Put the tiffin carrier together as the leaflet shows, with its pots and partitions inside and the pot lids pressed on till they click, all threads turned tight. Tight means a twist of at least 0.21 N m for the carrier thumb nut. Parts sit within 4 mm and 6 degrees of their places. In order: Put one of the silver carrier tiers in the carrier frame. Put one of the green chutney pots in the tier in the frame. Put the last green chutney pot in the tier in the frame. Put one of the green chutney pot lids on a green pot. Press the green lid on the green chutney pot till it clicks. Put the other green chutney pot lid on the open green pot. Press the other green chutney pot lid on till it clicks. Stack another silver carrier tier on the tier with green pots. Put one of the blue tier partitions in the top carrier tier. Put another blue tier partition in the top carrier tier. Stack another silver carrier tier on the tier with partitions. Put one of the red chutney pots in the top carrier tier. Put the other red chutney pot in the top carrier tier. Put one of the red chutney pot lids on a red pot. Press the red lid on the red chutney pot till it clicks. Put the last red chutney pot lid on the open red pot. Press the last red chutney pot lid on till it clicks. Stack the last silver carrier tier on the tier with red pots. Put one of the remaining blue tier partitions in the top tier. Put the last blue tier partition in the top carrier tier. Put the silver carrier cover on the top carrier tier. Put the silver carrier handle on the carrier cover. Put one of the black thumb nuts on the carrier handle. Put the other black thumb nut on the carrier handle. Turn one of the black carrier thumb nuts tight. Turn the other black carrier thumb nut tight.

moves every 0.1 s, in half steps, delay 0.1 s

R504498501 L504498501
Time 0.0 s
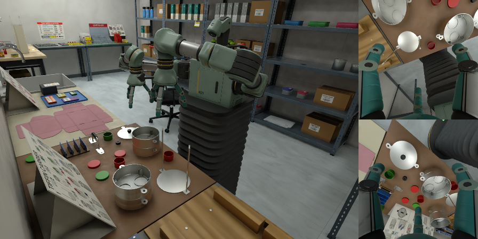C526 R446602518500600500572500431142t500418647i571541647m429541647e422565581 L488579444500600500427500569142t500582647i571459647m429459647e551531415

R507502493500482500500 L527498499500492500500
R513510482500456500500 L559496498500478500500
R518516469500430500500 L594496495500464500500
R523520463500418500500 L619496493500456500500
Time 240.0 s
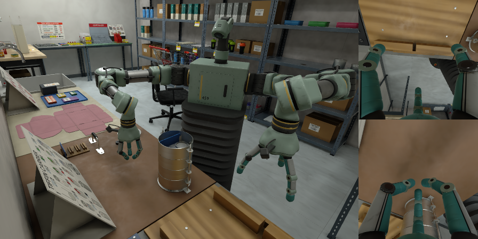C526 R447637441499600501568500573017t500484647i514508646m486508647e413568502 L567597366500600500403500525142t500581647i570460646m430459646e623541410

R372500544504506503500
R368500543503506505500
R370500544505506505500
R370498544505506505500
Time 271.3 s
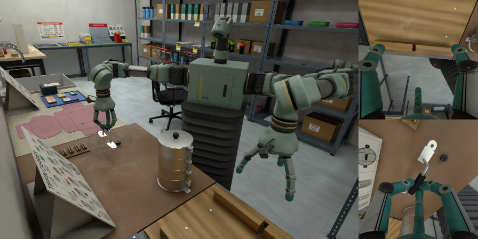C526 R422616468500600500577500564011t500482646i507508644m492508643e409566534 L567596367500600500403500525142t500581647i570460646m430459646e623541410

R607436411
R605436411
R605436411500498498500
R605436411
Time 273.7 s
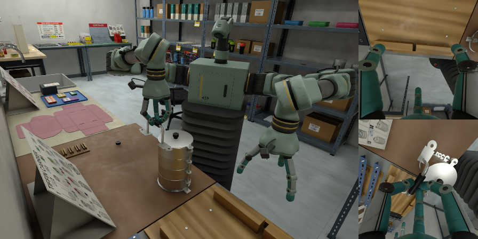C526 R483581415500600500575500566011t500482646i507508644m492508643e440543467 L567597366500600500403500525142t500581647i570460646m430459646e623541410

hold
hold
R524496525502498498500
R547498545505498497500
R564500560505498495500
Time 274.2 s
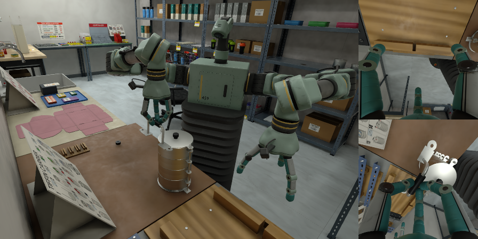C526 R485581418501600501575499566011t500482646i507508644m492508643e440543467 L567597366500600500403500525142t500581647i570460646m430459646e623541410

R568502563505498495500
R563502558505498495500
R558504553507498495500
R547506545505500495500
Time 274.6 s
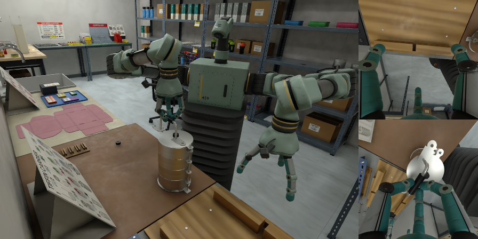C526 R496582427503600504574495567011t500482646i507508644m492508643e441546465 L567596366500600500403500525142t500581647i570460646m430459646e623541410

R538508537505500495500
R524512525
R512516514
R503520507
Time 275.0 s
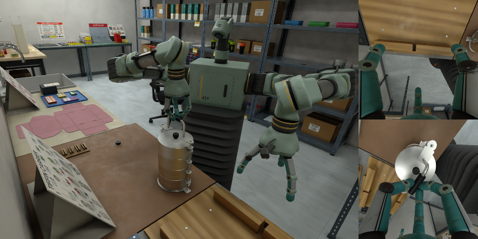C526 R501584431505600506574492567011t500482646i507508644m492508643e442549463 L567597366500600500403500525142t500581647i570460646m430459646e623541410

R499522504
R500522502
R500522502
hold
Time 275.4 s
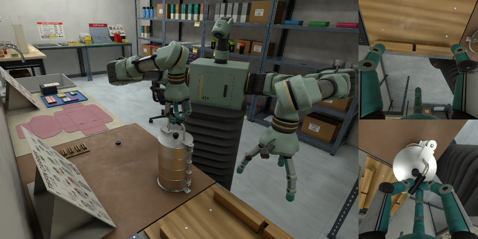C526 R501588431506600506574492567011t500482646i507508644m492508643e442552463 L567597366500600500403500525142t500581647i570460646m430459646e623541410

hold
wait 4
R497498504
hold
hold
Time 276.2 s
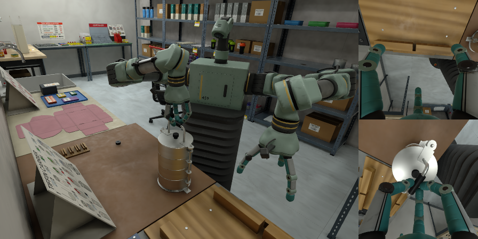C526 R501589431506600506574492567011t500482646i507508644m492508643e441553463 L567597366500600500403500525142t500581647i570460646m430459646e623541410

hold
R499496504i498495498m502496498
Rt500504498i502498500m498498500
Rt500496499i510502502m490503502
R499492504t500491500i516506503m485506503
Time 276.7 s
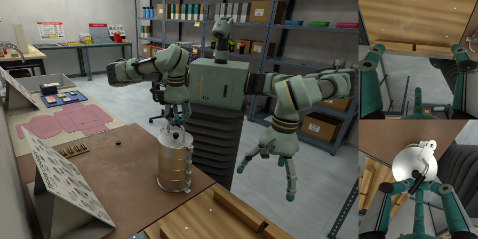C526 R501589431506600506574492567014t500481646i509508644m490508644e441553463 L567597366500600500403500525142t500581647i570460646m430459646e623541410

R497470506500498500500t500490500i517506503m485506503
R490450512500494500500t500493501e499472508
R461450536498486500500i505502501m496502501e472470534
R430468563496476499500i501500500e440482564
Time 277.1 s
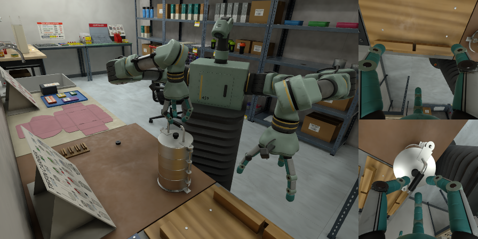C526 R499583433505600506572492569041t500471647i525514647m476514646e441549464 L567597366500600500403500525142t500581647i570460646m430459646e623541410

R404494584496468499500t500501500e415498590
R394514593496464499500t500501500e410510604
R394530593498464502500i499500500e411524610
R399544590498464502500
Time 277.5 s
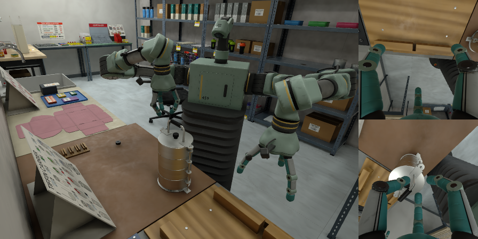C526 R483584446505600504558494581040t500472647i525514647m475514647e426550481 L567596367500600500403500525142t500581647i570460646m430459646e623541410

R404558584498464502500
R408568581498464500500
R411578580498464500500
R415582578498464502500
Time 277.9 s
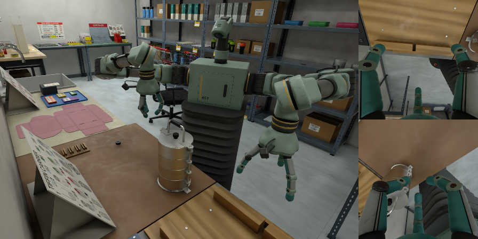C526 R467595459504600503540495591040t500472647i524514647m475514647e414557501 L567597366500600500403500525142t500581647i570460646m430459646e623541410

R415586576498462502500
R418588575498462502500
R418588573498464502500
R420588573498464502500
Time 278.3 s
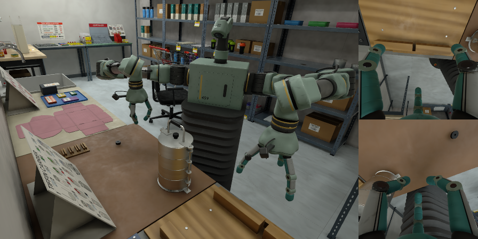C526 R453609471503600503520497598040t500472647i524514647m475514647e409564524 L567596367500600500403500525142t500581647i570460646m430459646e623541410

R418588573496464501500
R418588573496464501500
R418588573497464504500
R420586573497464504500
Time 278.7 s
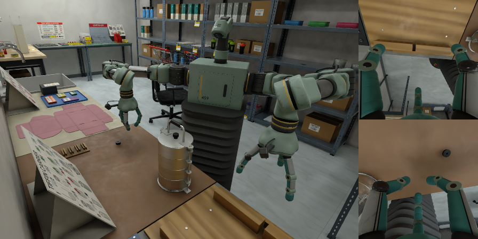C526 R440624483502600501500499600040t500472647i524514647m475514647e410568546 L567596367500600500403500525142t500581647i570460646m430459646e623541410

R420586573497464504500
R420586573498464502500
R423582567498466502500
R432572561498470502500
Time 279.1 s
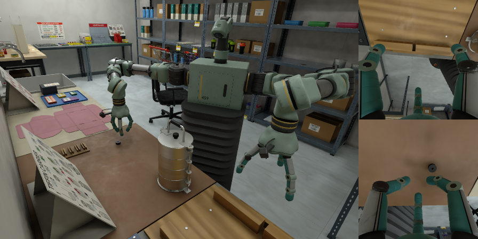C526 R426639494501600501480499598040t500472647i524514647m475514647e414567563 L567596367500600500403500525142t500581647i570460646m430459646e623541410

R454548543497480504500
hold
R495504507500496502500
hold
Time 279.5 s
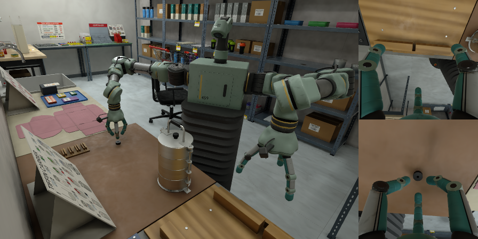C526 R420645500500600500471500596040t500472647i524514647m475514647e416566567 L567596367500600500403500525142t500581647i570460646m430459646e623541410

R502496500
hold
R504512501
R504538499
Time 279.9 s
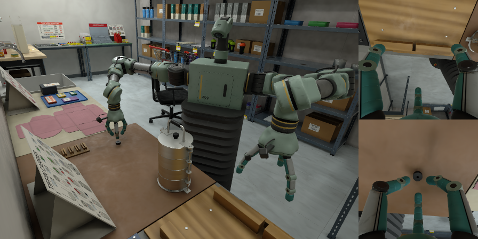C526 R420645500500600500471500596040t500472647i524514647m475514647e416566567 L567596367500600500403500525142t500581647i570460646m430459646e623541410

R505560497
R505566497
R504552499
R504530501
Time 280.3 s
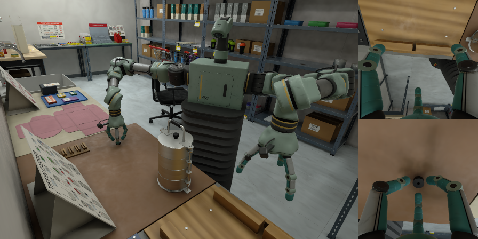C526 R421655499500600500471500596040t500472647i524514647m475514647e414568563 L567596367500600500403500525142t500581647i570460646m430459646e623541410

hold
hold
hold
R502496502
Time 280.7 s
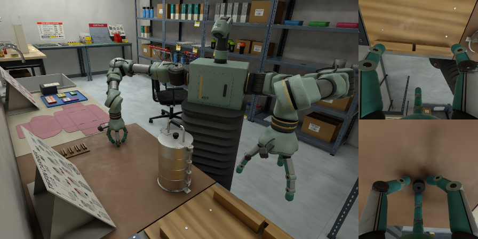C526 R421657499500600500471500596040t500472647i524514647m475514647e414568563 L567596367500600500403500525142t500581647i570460646m430459646e623541410

Rt500505500i496498500m504498500
Rt500512500i489494500m511494500
Rm511494500
Rt500504499i495497498m505497498
Rt500506497i491495495m509495495
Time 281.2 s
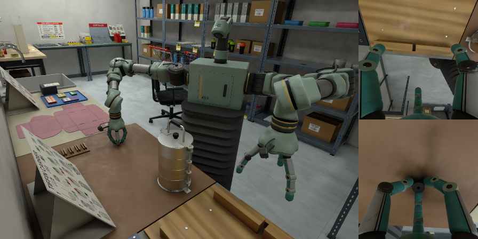C526 R421657499500600500471500596024t500481647i517510648m482511648e414568563 L567596367500600500403500525142t500581647i570460646m430459646e623541410

Rt500511494i486492492m513492492
R504494501m513492493
R507474497
R514448492
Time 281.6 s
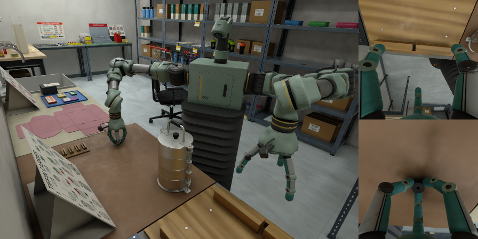C526 R421657499500600500471500596022t500482646i516510646m483510646e414568563 L567596367500600500403500525142t500581647i570460646m430459646e623541410

R531418477500494500500i488492494
R549396464500486500500
R566384449500478500500
R575382442500474500500
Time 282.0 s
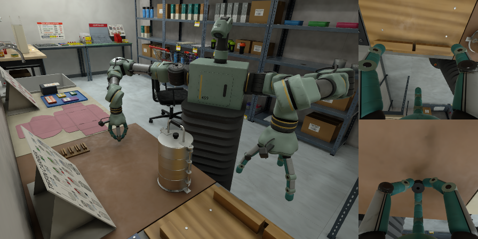C526 R425644495500600500467500594021t500482646i516510646m483510646e414568562 L567596367500600500403500525142t500581647i570460646m430459646e623541410

R582386439500472500500
R588390441500472500500
R594398440500472500500e477494380 Le496502499
R602406439500472500500
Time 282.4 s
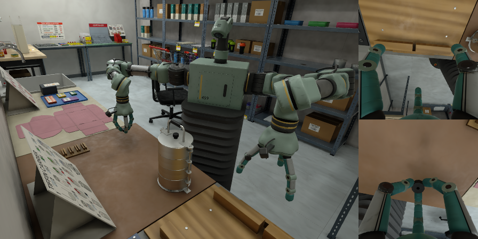C526 R438626485500600500453500588021t500482646i516510646m483510646e410568548 L567596367500600500403500525142t500581647i570460646m430459646e623541410

R611416438500472500500
R618426440502472500500
R626438441502472500500
R630446442500472500500
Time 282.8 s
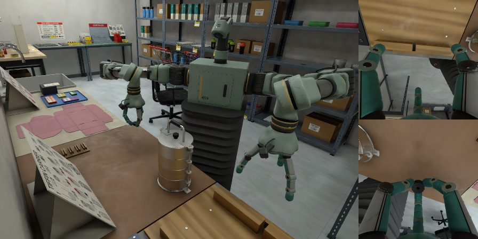C526 R456613475499600500440500580021t500482646i516510646m483510646e409564522 L567596367500600500403500525142t500581647i570460646m430459646e623541410

R632450442500472498500
R632452442500472498500
R634452443500472498500
R634452443500472500500
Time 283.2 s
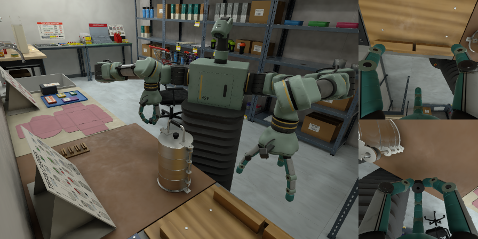C526 R477605465500600500428500569021t500482646i516510646m483510646e418559492 L567596366500600500403500525142t500581647i570460646m430459646e623541410

R634452443500472500500
R632452442500472500500
R632452442498472498500
R630454442498472498500i488491493m512492494
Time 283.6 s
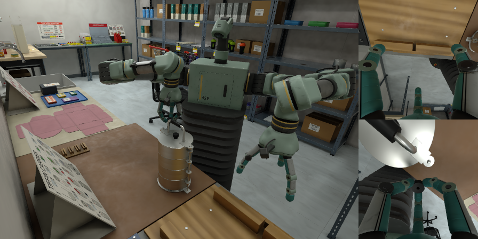C526 R498598455499600501418499557021t500482646i516510646m483510646e435552469 L567597366500600500403500525142t500581647i570460646m430459646e623541410

R627454437498472498500
R618454430500472500500
R591456411500470500500
R556460390498470500500
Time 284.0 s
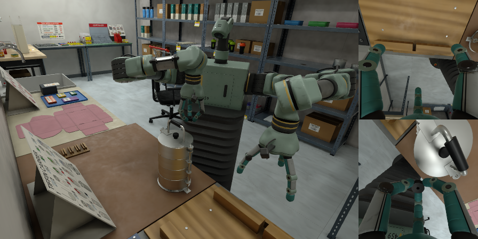C526 R519590444499600501410499543021t500482646i516509646m483510646e454544456 L567597366500600500403500525142t500581647i570460646m430459646e623541410

R504472377498472498500
R461486375498474498500
R438514389498480498500e491506503
R439534412498486500500e488524498
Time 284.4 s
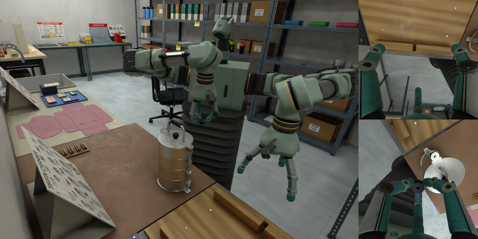C526 R521586424500600501404499528021t500482646i516509646m483510646e459539455 L567597366500600500403500525142t500581647i570460646m430459646e623541410

R459536446
hold
R493506495
hold
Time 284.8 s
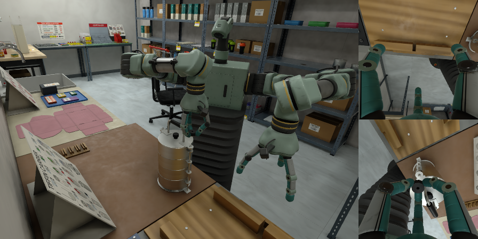C526 R514591415500600501403500524021t500482646i516509646m483510646e458542455 L567597366500600500403500525142t500581647i570460646m430459646e623541410

R499498504498500500500
hold
R497508504
R497526504
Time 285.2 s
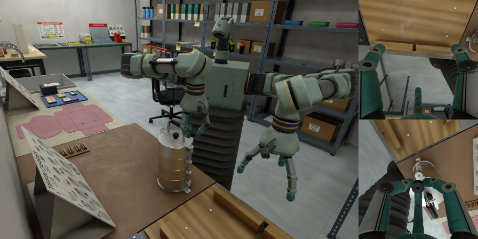C526 R514591415500600500403500524021t500482646i516509646m483510646e457542455 L567596366500600500403500525142t500581647i570460646m430459646e623540410

R497540504
R497542504
R497536504
R499532504
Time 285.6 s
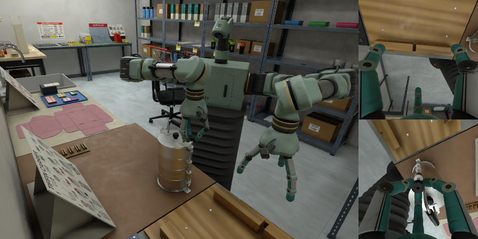C526 R514598415500600500403500524021t500482646i516509646m483510646e456547454 L567597366500600500403500525142t500581647i570460646m430459646e623541410

R499524504498524500500
R499514504498568498500t500511495i489492494m511491494
R499504504498612498500e499532494
R500500502500638498500
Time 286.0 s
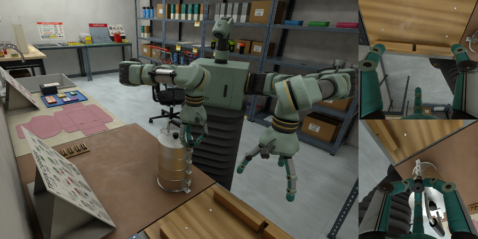C526 R514602415500600499409500542021t500482646i516509646m483510646e455551454 L567597366500600500403500525142t500581647i570460646m430459646e623541410

R500498502500646498500e506540489
R502496502500648500500
R502496502500624500500
R502496502500580500500
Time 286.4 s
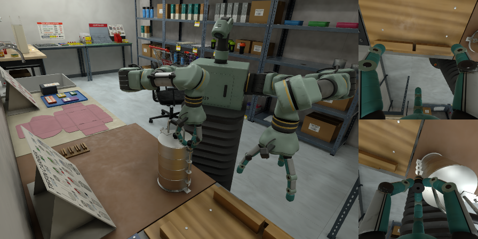C526 R514602415500600499468501595022t500482646i516509646m483510646e456557452 L567596366500600500403500525142t500581647i570460646m430459646e623540410

hold
hold
hold
hold
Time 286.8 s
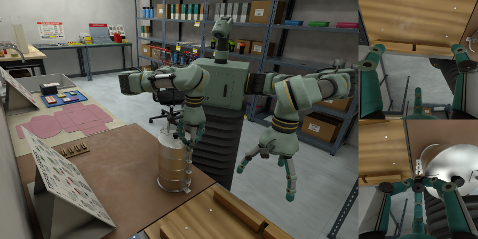C526 R514602415500600499492501600022t500482646i517509646m484510646e456558452 L567597366500600500403500525142t500581647i570460646m430459646e623540410

Rt500508496i491494495m508493496
R500494502t500503499i497498499m503498499
Rt500499500i501500500m499500500
R500490502t500498500i502501500m498501500
R500470502t500497500i502501500m497501500
R494446501t500496500i503502500m496502500
R472420495500498500500t500493500i505503500m494503500
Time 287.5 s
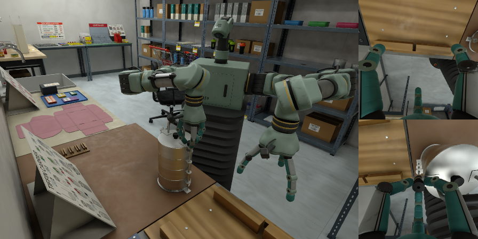C526 R514600415500600499492501600028t500479646i520511647m481512646e456555452 L567597366500600500403500525142t500581647i570460646m430459646e623540410

R443410488m496502500
R410422482500496500500m497501500
R389444482
R377480496500496500500e437490548
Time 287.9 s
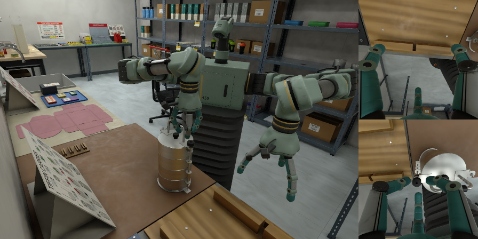C526 R505587412500600499491501600039t500473646i524513647m476514646e451544458 L567597366500600500403500525142t500581647i570460646m430459646e623540410

R374510514
R382540538500496500500
R392556556
R404568568500496500500
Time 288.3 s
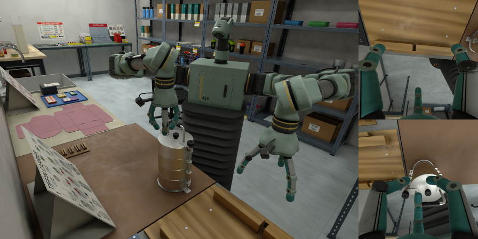C526 R485589414500600500489501599039t500473646i524514647m476514646e438548467 L567597366500600500403500525142t500581647i570460646m430459646e623541410

R412574574
R416578574500496502500
R418580575
R420582571502496500500
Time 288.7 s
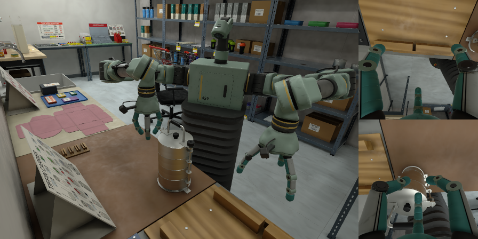C526 R470601425500600499487501599039t500473646i524514647m476514646e425557481 L567596367500600500403500525142t500581647i570460646m430459646e623541410

R425586568502496500500
R437588558
R451584546500498500500
R472560530500498500500
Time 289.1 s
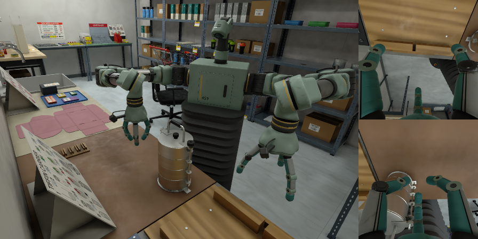C526 R458615436500600500485500599039t500473646i524514647m476514646e417566494 L567596367500600500403500525142t500581647i570460646m430459646e623541410

R487532514
hold
hold
hold
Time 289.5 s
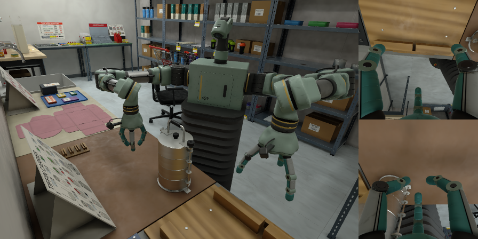C526 R456622438500600500484500599039t500473646i524514647m476514646e416568496 L567596367500600500403500525142t500581647i570460646m430459646e623541410

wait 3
R504496503
R504496501
hold
hold
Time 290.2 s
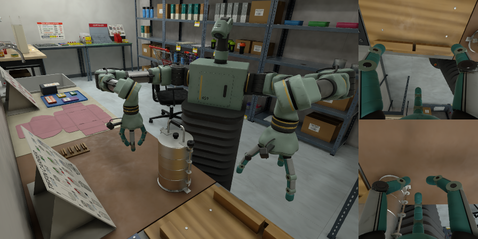C526 R456621438500600500484500599039t500473646i524514647m476514646e416568496 L567596367500600500403500525142t500581647i570460646m430459646e623541410

hold
B499499501
B495493509
B487481523
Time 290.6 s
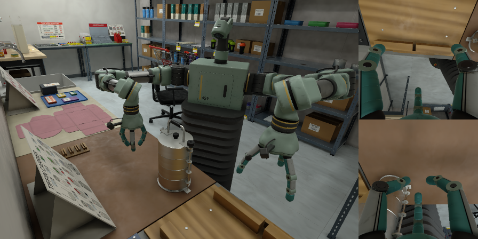C526 R456621438500600500483500599039t500473646i524514647m476514646e415568496 L568597367500600500403500525142t500581647i570460646m430459646e623541412

B479466540
B472455552
B469449558
B469450558
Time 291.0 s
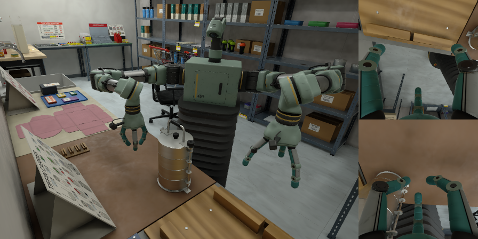C526 R456621441500600500471500596039t500473646i524514647m476514646e408568493 L576596385500600500401500512142t500581647i570460646m430459646e625540436

B472455552
B478466540
B487480524
hold
